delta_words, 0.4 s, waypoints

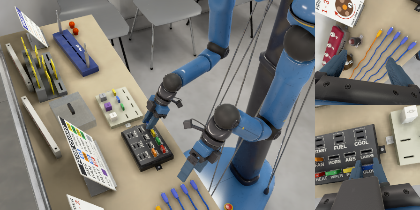R -25 1155 994, -43 88 -21, -44 0 90, 28. L 119 960 628, -41 86 -28, 58 49 65, 94. Base. Camera 1216, 1 72 69, 100 -1 0

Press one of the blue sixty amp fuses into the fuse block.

R down 16 away 1 tipaway 0 close 8 L left 1 down 1 tipaway 0 B500500500
